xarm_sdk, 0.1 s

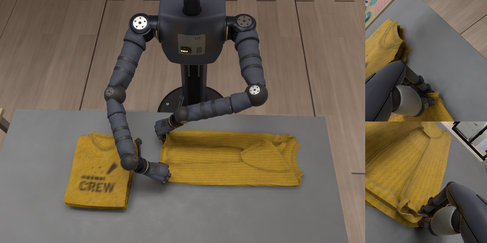R 645 -113 831, 0 5 -100, 0 100 5, 0, tips 15 40 125, 23 52 126, 3 52 125, -13 47 122, -28 49 110. L 433 -117 833, 0 5 -100, -1 100 5, 0, tips 15 -38 125, 21 -52 126, 4 -51 125, -12 -47 122, -28 -49 109. Base. Camera 1099 54 2179, -48 -6 -88, -5 100 -4
right.set_servo_cartesian([645.4, -112.7, 830.9, 177.2, -0.2, -179.8])
right.set_gripper_position(0)
right.move_thumb(14.9, 40.3, 124.9)
right.move_index(22.8, 51.9, 126.2)
right.move_middle(3.5, 51.5, 125.3)
right.move_ring(-12.8, 47.0, 121.8)
right.move_little(-27.9, 48.7, 109.5)
left.set_servo_cartesian([432.5, -117.5, 832.9, 177.2, 0.0, -179.6])
left.set_gripper_position(0)
left.move_thumb(14.5, -37.9, 124.6)
left.move_index(20.7, -51.8, 126.1)
left.move_middle(3.6, -50.6, 125.3)
left.move_ring(-12.4, -47.1, 121.6)
left.move_little(-28.1, -48.6, 108.8)
base.move(0.0, 0.0, 0.0)

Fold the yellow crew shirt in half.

right.set_servo_cartesian([645.2, -121.2, 843.7, 177.7, -0.1, -179.8])
right.move_thumb(18.8, 73.9, 108.0)
right.move_index(19.3, 32.5, 117.1)
right.move_middle(4.4, 42.4, 120.5)
right.move_ring(-12.7, 47.4, 121.7)
right.move_little(-27.8, 48.6, 109.5)
left.set_servo_cartesian([432.3, -125.9, 844.8, 177.7, 0.1, -179.6])
left.move_thumb(19.4, -70.7, 108.4)
left.move_index(19.2, -31.6, 116.8)
left.move_middle(4.6, -42.4, 121.1)
left.move_ring(-12.4, -46.7, 122.0)
left.move_little(-28.0, -48.6, 108.8)
base.move(0.2, 0.0, 0.0)
